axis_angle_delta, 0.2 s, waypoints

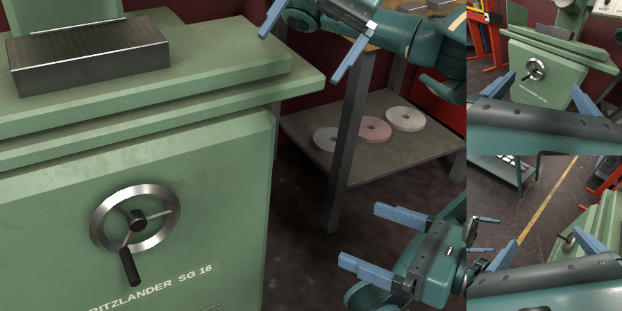R 413 -214 1109, 71 22 -67, 56 -76 34, 110. L 397 -30 910, 47 -87 -14, -88 -47 -2, 110. Camera 749 268 1391, -34 -70 -63, -90 43 1

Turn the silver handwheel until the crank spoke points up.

right position: 1.0 0.9 -3.8; rotation: -0.84 0.34 -0.43 9.4
left position: 0.0 0.0 0.0
